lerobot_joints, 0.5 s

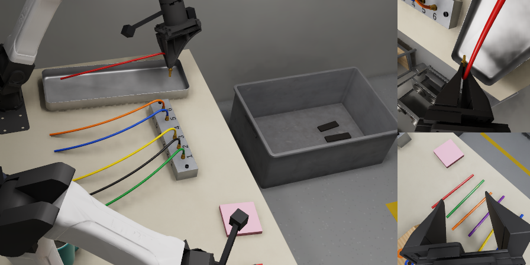R joints -29 -11 130 42 51 103, 372 -311 131, 52 43 -74, 77 -61 19, 75. L joints -9 27 84 60 62 3, 446 276 77, 19 -44 -88, -12 88 -47, 5. Camera 38 -764 1033, 31 61 -73, 94 -33 12
{"right_j1.pos": -28.7, "right_j2.pos": -11.2, "right_j3.pos": 130.3, "right_j4.pos": 42.0, "right_j5.pos": 51.1, "right_j6.pos": 102.6, "right_grip.pos": 100, "left_j1.pos": -8.6, "left_j2.pos": 27.3, "left_j3.pos": 84.5, "left_j4.pos": 60.3, "left_j5.pos": 62.3, "left_j6.pos": 3.2, "left_grip.pos": 7}

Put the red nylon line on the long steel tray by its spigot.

{"right_j1.pos": -28.7, "right_j2.pos": -11.2, "right_j3.pos": 130.3, "right_j4.pos": 42.0, "right_j5.pos": 51.1, "right_j6.pos": 102.6, "right_grip.pos": 100, "left_j1.pos": -8.6, "left_j2.pos": 27.7, "left_j3.pos": 88.5, "left_j4.pos": 56.2, "left_j5.pos": 62.1, "left_j6.pos": 3.5, "left_grip.pos": 0}
